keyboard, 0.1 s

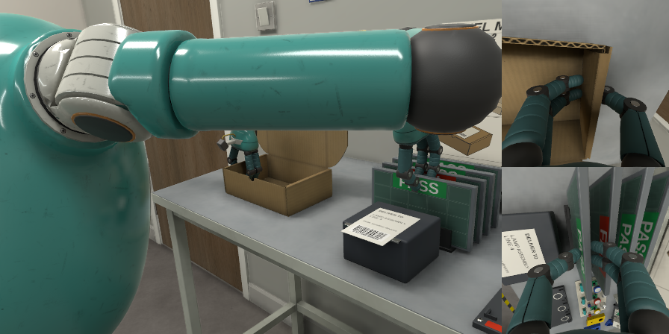R 278 274 696, 18 97 17, 73 -25 64, 12, tips 0 -15 146, 12 15 147, -12 14 147. L -54 367 1044, -10 99 11, -65 -14 75, 10, tips 0 16 144, 12 -11 143, -12 -11 144. Base. Camera 1192, -3 31 95, 100 9 0

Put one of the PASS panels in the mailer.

R> x8 index 0 -2 0 middle 0 -2 0 L> z32 thumb 0 7 0 index 0 -9 1 middle 0 -8 1
